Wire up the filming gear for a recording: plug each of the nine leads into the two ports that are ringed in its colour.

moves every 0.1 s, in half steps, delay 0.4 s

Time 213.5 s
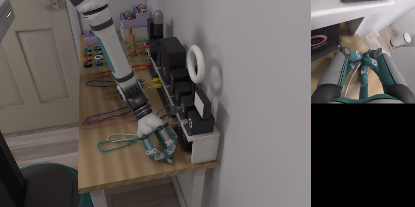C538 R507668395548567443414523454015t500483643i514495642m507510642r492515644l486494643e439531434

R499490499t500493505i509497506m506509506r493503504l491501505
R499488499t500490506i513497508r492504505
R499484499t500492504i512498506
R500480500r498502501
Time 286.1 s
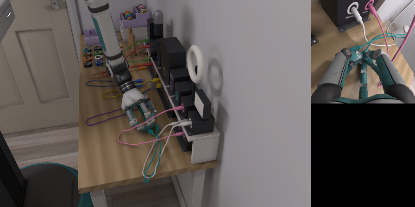C538 R490668430544567440411523460009t500487643i510496642m507509643r494512644l488493644e436527462

R500492497
hold
R499496499l506506496
hold
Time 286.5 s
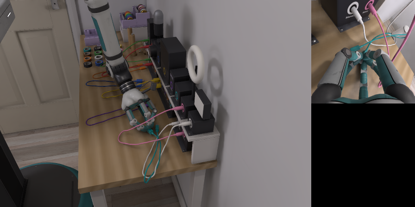C538 R490668430544567440411523460009t500487643i510497642m507509643r494512644l488493644e436527462

Rr503492496
hold
hold
hold
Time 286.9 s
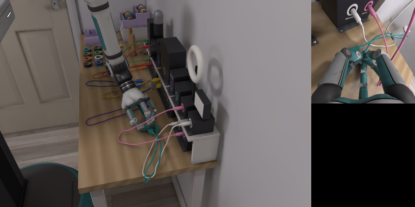C538 R490667430544567441411523460009t500487643i510497642m507509643r494512644l488493644e436526462

R494498503500498500500
R489498509500496500500
R484498515499494499500m497495497
R480496519
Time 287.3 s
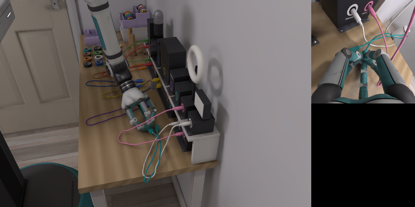C538 R490667430544567440411523460009t500487643i510497642m507509643r494512644l488493644e436526462

R476498524500500500500
R474498525500506500500
R476498527500514500500
R477498525500518500500
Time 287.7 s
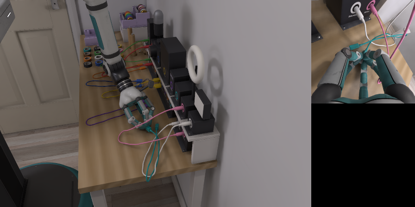C538 R487667434546566441413523457009t500487643i510497642m507509643r495512644l488493644e435526465

R480500522500522500500
R483500519500528500500r502492495
R487498521501532499500
R488498519500532500500
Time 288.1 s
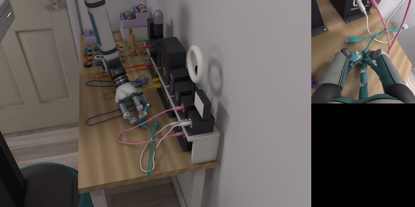C538 R481666440541566438409523465009t500487643i510497642m507509643r495512644l488493644e433526471

R491500519501534501500
R492500517501536501500l505507496
R495500517500536500500r501492496
R495502517500534500500
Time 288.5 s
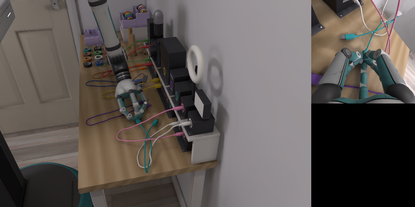C538 R478667444526566430404523486009t500487643i510497642m507509643r495512644l488493644e432528476

R497504516500532500500
R501504511500528500500
R500502506500520500500
R501500501500514500500
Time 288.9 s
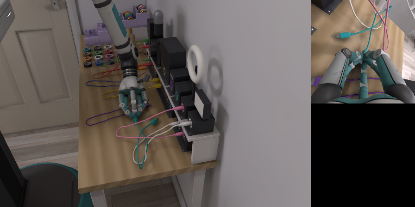C538 R476667449506567426403523512009t500487643i510497642m507509643r495512644l488493644e432533477

R501498499500508500500
R500496497t500502499i497501499m498496497r501494497l504505497
R498494496t500501500i499500500m499499499r500498499l501502499
R498492496t500499500i501500500m500501500r500501500l499500500
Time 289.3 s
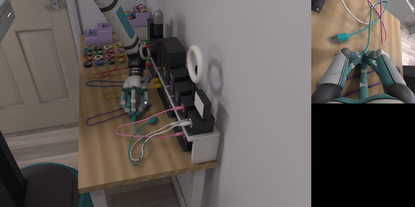C538 R476668451495566425407523527009t500487643i510497642m507509643r495512644l488493644e433538477

R498492496
R498490496501500499500t500499500m501501500r499500500l499500500
R499486499506500500500t500499500i501500500r499500500
R499480504508498500500t500498500i502499500m502501500r498501500l498499500
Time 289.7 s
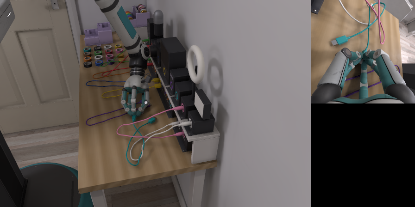C538 R476667450493566426407523529010t500487643i510496642m507510643r495513644l487493644e433538477

R500476508513492498500m501501500r498501499
R502474513517486499500i501500500l499500499
R501474514516484501500t500497502i505499502m503504502r496503501l496500501
R499480513513484501500t500495502i507498503m504506502r496503502l495501501
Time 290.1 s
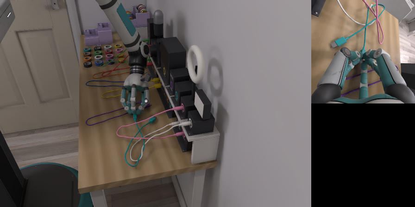C538 R476665451494569428407522529014t500485643i512496642m508511643r493514644l486492644e433533476

R499488507508490500500t500495502i507498503m504506502r496503502l495501502
Rt500496502i505499503m502504502r497502502
Ri503499502l498500501
hold
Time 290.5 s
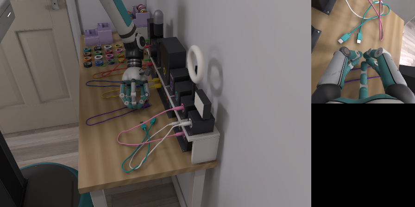C538 R477660454502577436404520521021t500481645i516495644m511514644r490516644l482492645e431522476

hold
Ri501500500l499500501
hold
R500498497
hold
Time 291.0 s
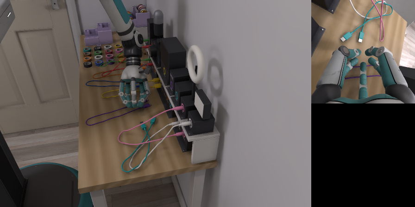C538 R477659455503577437404520520029t500477647i522493646m513518646r487518646l478493647e431521475

R498500496
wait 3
R505498486503492500500t500497500i503499500m502503500r497503500l497499500
R510498471504486501500t500493500i506498500m504506500r495506500l494498500
R512498460507482501500i506498500
R513500455507478501500
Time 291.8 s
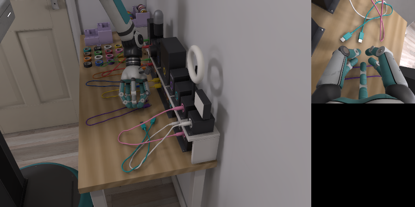C538 R477660454503577437404520520029t500477647i522493646m513518646r487518646l478493647e431521475

R516502450509476502500
R518504447509474502500
R518506447507476501500
R519510449507482501500
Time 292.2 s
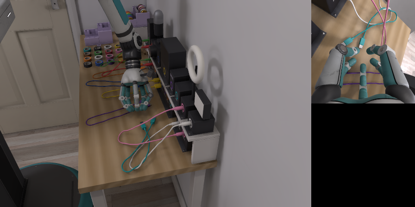C538 R480660447510580441402518508042t500471647i527491646m517523646r483524646l473491647e432518469

R513516458
R510520468501496499500
R505520480
R501518487
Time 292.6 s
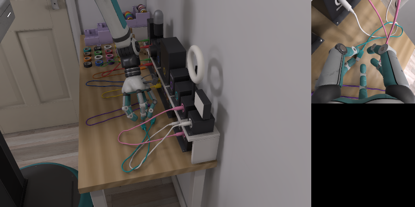C538 R485662436518584449402516492043t500470647i528491646m517524646r482524646l472491647e434516460

R501512493
R500506497t500502500i499500500m499499500r501499500l502501500
R497504500t500505500i496501500m498496500r502497500l504502500
R496504502t500505500i494502500m497495500r503496501l504502500
